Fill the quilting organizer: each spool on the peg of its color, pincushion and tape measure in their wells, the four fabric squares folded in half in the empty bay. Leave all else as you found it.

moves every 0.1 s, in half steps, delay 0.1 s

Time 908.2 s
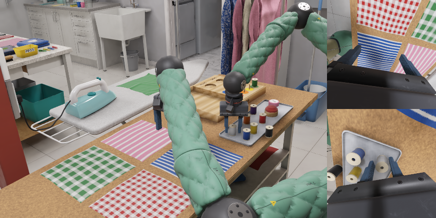C526 R562677552500600500401500515041e651575629 L498639486500600500425500566110e526628371

R502498500500500500494
hold
R504498501500500500494
hold
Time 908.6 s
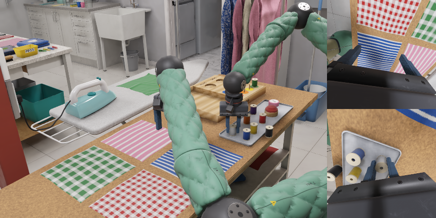C526 R562677552500600500401500515029e651575629 L499639486500600500425500566110e526628371

R502496502500500500494
R502496500
hold
hold
hold
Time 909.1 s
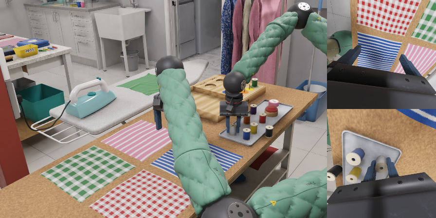C526 R562677552500600500401500515029e651575629 L499639486500600500425500566110e526628371

R502488500
R502478500
R502464500e503490495
R504450501e507486493
R504432501e511482494
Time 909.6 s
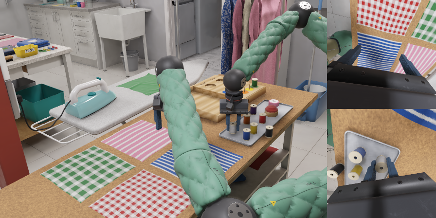C526 R562674552500600500401500515029e652573628 L498639486500600500425500566110e526628371

R505422503e515482495
R506416513e522482500
R512420530e532486508
R518434554e543496523
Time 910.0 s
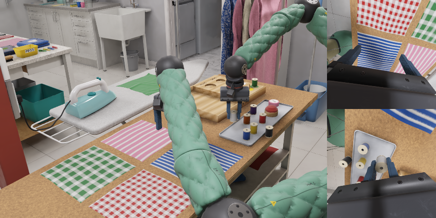C526 R562659553500600500401500515029e658568628 L499639486500600500425500566110e526629371

R524460573e547510534
R528482584e548520540
R529492588e546522540
R529498588e546524538
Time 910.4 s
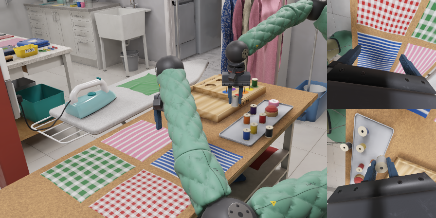C526 R566650567500600500401500515029e670568634 L499639486500600500425500566110e526629372

R529498588e545526536
R528498586e545528534
R528496588e547528534
R529498590e544528530
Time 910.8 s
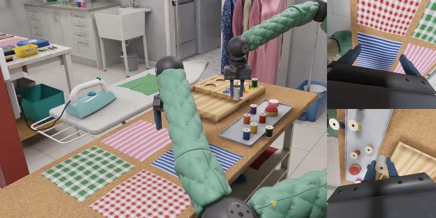C526 R571650585500600500401500515029e682572642 L499639486500600500425500566110e526629371

R529498588e544526529
R529496588e542526527
R529496588e541526525
R529498590e541528523
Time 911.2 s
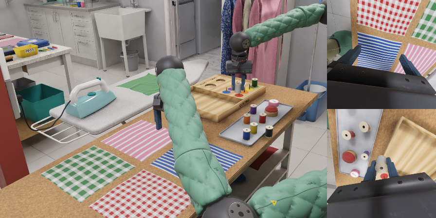C526 R577650603500600500401500515029e694577648 L499639486500600500425500566110e526629371

R529498590e539528521
R529496588e536526520
R529496588e534526518
R530498586e532526517
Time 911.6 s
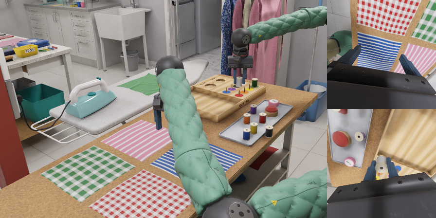C526 R582650621500600500401500515029e705582653 L499639486500600500425500566110e526629371

R528498586e529526515
R529496590e527524513
R529496588e525524512
R529496590e523524512
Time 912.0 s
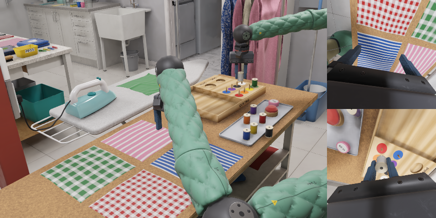C526 R587650639500600500401500515029e713586656 L499639486500600500425500566110e526629371

R529498588e518522511
R529498590e516520509
R529498588e514520508
R528502584e510522508
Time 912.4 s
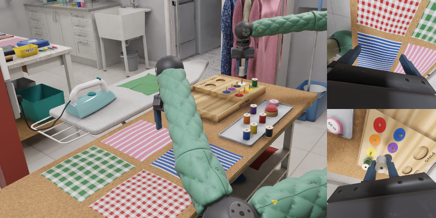C526 R593650658500600500401500515029e720591658 L499639486500600500425500566110e526629371

R526508575e506520509
R520524555
R511534528
R506534509
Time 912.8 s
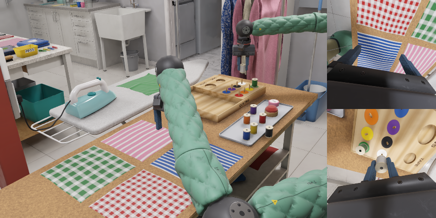C526 R597652673500600500401500515029e724594659 L499639486500600500425500566110e526628371

R502522502
R502512500
hold
hold
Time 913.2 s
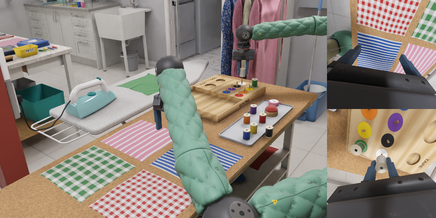C526 R598658674500600500401500515029e724597660 L499639486500600500425500566110e526629371

hold
R502498500
R502502500
R502506500
R502508500
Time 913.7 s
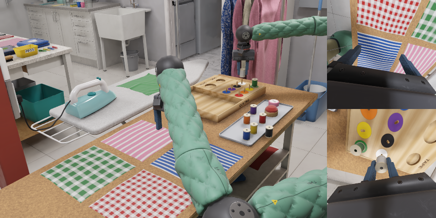C526 R598658674500600500401500515029e724597660 L499639486500600500425500566110e526629371

R502508500
R502508500
R502508500
R502508500
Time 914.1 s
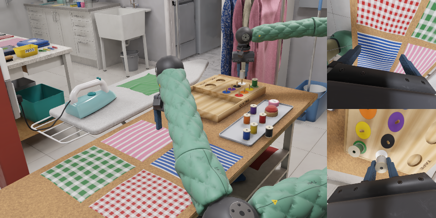C526 R598661674500600500401500515029e724598661 L499639486500600500425500566110e526629371

R502508500
R502508500
R502508500
R502508502e486500501
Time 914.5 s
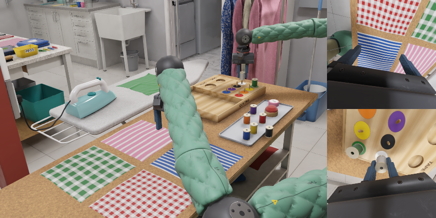C526 R597663674500600500401500515029e724599661 L499639486500600500425500566110e526629371

R504510501
R502508500
R504508499
R502508500
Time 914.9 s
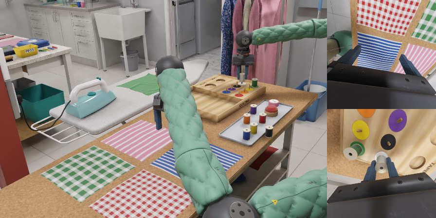C526 R597665674500600500401500515029e724599661 L499639486500600500425500566110e526629371

R502510500
R502508500
R502508500
R504506499
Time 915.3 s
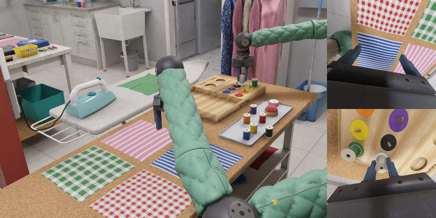C526 R598667674500600500401500515029e723600661 L499639486500600500425500566110e526629371

R504504499
hold
hold
hold
R502496498500500500525
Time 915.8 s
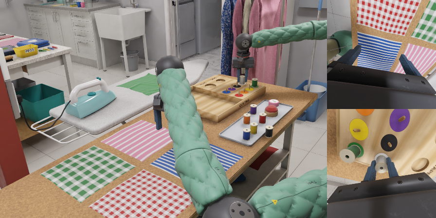C526 R598668674500600500401500515029e724601661 L499639486500600500425500566110e526628371

hold
R502498500
hold
hold
hold
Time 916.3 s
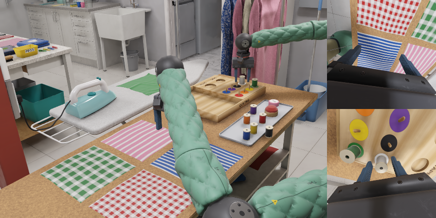C526 R598668674500600500401500515054e724601661 L499639486500600500425500566110e526629371

R502488500
R502476500
R502460500
R502448498e489484494
R501436486e488474490
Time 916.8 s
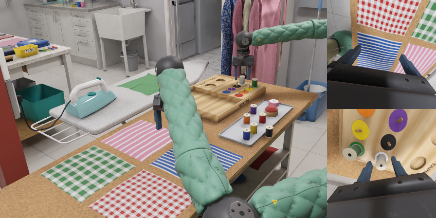C526 R598664674500600500401500515054e724600661 L499639486500600500425500566110e526629371

R498430470e488474490
R495450442e484478493
R493476418e480480493
R492496404e477484494
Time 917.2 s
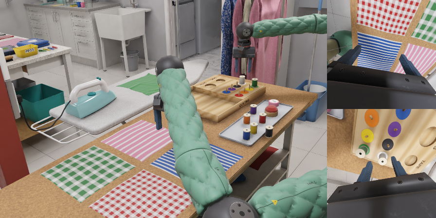C526 R597653670500600500401500515054e724594659 L499639486500600500425500566110e526629371

R490500404e475486495
R490500404e473486495
R492500404e470484493
R492500402e466482492
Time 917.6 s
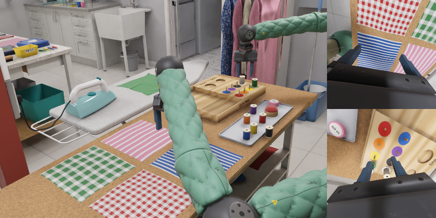C526 R595652649500600501401500515054e721590658 L498639486500600500425500566110e526629371

R492500404e464482492
R492500404e460482491
R492500404e455482490
R490500404e453480488
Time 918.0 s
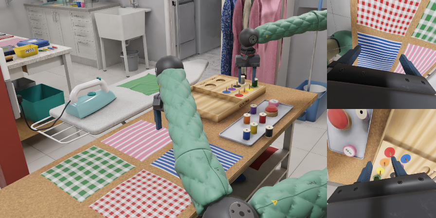C526 R593653629500600501401500515054e716586655 L499639486500600500425500566110e526629371

R492500402e451478487
R492500404e448478485
R492500404e446478484
R492500404e442478482
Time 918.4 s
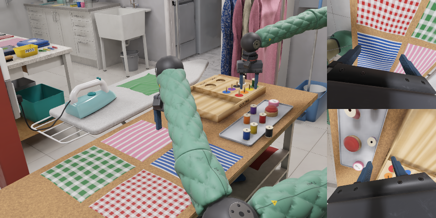C526 R590653609500600501401500515054e708581652 L499639486500600500425500566110e526629371

R492500402e439478479
R490498402e436476475
R492500404e436476473
R492500404e434476472
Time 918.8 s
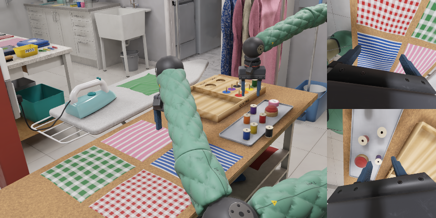C526 R588654589500600501401500515054e697575648 L499639486500600500425500566110e526629371

R493500406e433478470
R492500404e429478466
R491504408e428482464
R492522412e427490467
